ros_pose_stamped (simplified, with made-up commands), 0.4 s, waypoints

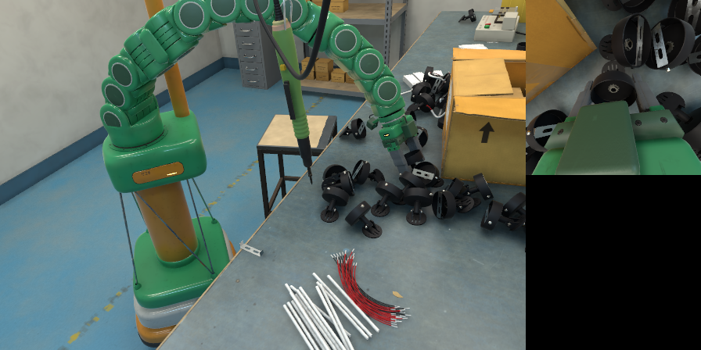R 458 725 30, 41 24 -88, 50 -87 0, 65. Camera 1276 186 663, -82 13 -56, 24 96 -12
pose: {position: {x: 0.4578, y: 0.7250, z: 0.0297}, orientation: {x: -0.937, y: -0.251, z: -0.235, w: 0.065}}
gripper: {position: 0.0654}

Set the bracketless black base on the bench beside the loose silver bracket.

pose: {position: {x: 0.4464, y: 0.7157, z: 0.0950}, orientation: {x: -0.937, y: -0.251, z: -0.235, w: 0.065}}
gripper: {position: 0.0556}
